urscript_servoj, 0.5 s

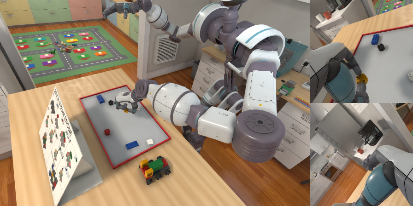R joints 17 59 32 127 -108 51 -91, 628 -411 458, 53 81 -24, 82 -57 -8, 119, tips 21 -14 152, 30 130 154, 6 130 155. L joints 105 52 -100 117 55 -46 43, 659 95 113, 0 -4 -100, -81 59 -2, 12, tips 24 -34 134, 26 -79 136, 9 -55 86. Torso joints 487. Base. Camera 766 741 783, -29 -68 -67, -95 30 10
servoj([0.2896, 1.0361, 0.5509, 2.2173, -1.8884, 0.8930, -1.5820]) # right
rq_move(0) # right
set_thumb([0.021, -0.014, 0.152]) # right
set_index([0.030, 0.130, 0.154]) # right
set_middle([0.006, 0.130, 0.155]) # right
servoj([1.8355, 0.9141, -1.7473, 2.0482, 0.9590, -0.8042, 0.7504]) # left
rq_move(229) # left
set_thumb([0.024, -0.034, 0.134]) # left
set_index([0.026, -0.079, 0.136]) # left
set_middle([0.009, -0.055, 0.086]) # left
set_torso([0.487])
set_base([0.000, 0.000, 0.0000])

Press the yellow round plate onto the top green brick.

servoj([0.2904, 1.0380, 0.5501, 2.2174, -1.8890, 0.8941, -1.5804]) # right
servoj([1.8748, 1.1684, -1.7886, 1.9607, 1.6661, -0.6666, -0.2956]) # left
rq_move(255) # left
set_thumb([0.026, -0.048, 0.128]) # left
set_index([0.028, -0.066, 0.130]) # left
set_middle([0.009, -0.055, 0.084]) # left
set_base([0.000, 0.000, 0.0001])
